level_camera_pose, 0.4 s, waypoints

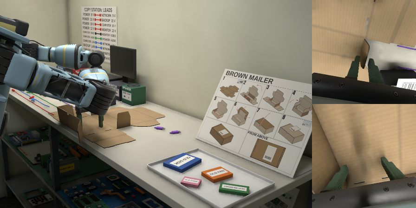R -267 480 1396, 0 100 0, 80 0 60, 83. L -270 434 1623, 1 100 1, -61 0 79, 22. Base. Camera 495, 0 26 96, 100 -1 0
R433620599500600500580500560083 L433609656501600501439500579022 B500500500

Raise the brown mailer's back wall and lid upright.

R433623599499600500580501561084 L433609656501600501439500579000
